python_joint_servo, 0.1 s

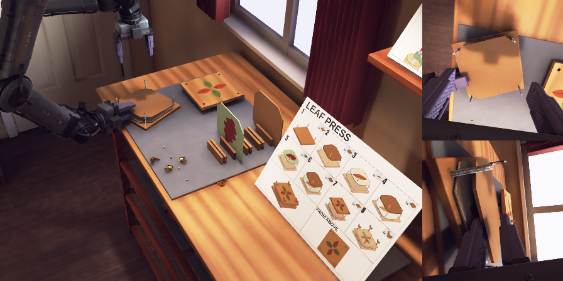R joints -32 6 -31 71 7 38 84, 222 -26 54, 88 44 -20, 18 9 98, 22. L joints -14 3 -30 118 -16 -105 -40, 281 55 204, 0 0 -100, 100 6 0, 94. Torso joints 765. Base. Camera -77 -1310 1024, 32 69 -65, 91 -42 1
right.servo_j([-0.562, 0.105, -0.549, 1.245, 0.126, 0.672, 1.464])
right.gripper.move(0.022)
left.servo_j([-0.246, 0.053, -0.527, 2.061, -0.286, -1.834, -0.706])
left.gripper.move(0.094)
torso.move(0.765)
base.move(0.000, 0.000, 0.000)

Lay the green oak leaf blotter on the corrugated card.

right.servo_j([-0.607, 0.135, -0.567, 1.395, 0.162, 0.428, 1.470])
left.servo_j([-0.245, 0.054, -0.528, 2.059, -0.286, -1.832, -0.706])
torso.move(0.766)
